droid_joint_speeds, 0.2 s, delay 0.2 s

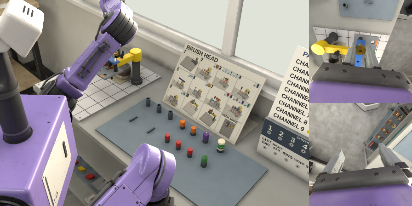R joints 150 52 57 121 -17 -109 93, 379 -188 334, 0 0 -100, 0 100 0, 94. L joints 135 17 -92 93 75 -92 53, 189 684 288, 1 0 -100, -74 -67 0, 26. Torso joints 748. Base. Camera 398 -591 1001, -3 79 -61, 100 3 0

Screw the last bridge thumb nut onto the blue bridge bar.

[0.00, -0.01, 0.01, 0.00, 0.01, 0.00, 0.01, 0.00, 0.00, 0.02, 0.00, -0.02, 0.00, 0.00, 0.00, 1.00, 0.000, 0.000, 0.000, 0.00]
